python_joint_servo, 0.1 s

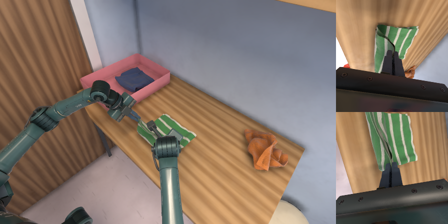R joints 107 29 -86 76 -83 69 -47, 616 -76 885, 45 39 -80, 87 0 49, 3. L joints 94 27 -62 76 -104 89 132, 615 118 883, 46 -27 -85, 88 -1 48, 3. Torso joints 108. Base. Camera 325 -340 1475, 50 47 -72, 70 -72 2
right.servo_j([1.875, 0.505, -1.505, 1.322, -1.448, 1.205, -0.820])
right.gripper.move(0.003)
left.servo_j([1.635, 0.480, -1.075, 1.335, -1.816, 1.555, 2.299])
left.gripper.move(0.003)
torso.move(0.108)
base.move(0.000, 0.000, 0.000)

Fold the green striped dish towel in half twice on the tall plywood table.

right.servo_j([1.867, 0.393, -1.491, 1.081, -1.394, 1.274, -0.942])
right.gripper.move(0.000)
left.servo_j([1.685, 0.373, -1.095, 1.090, -1.803, 1.576, 2.189])
left.gripper.move(0.002)
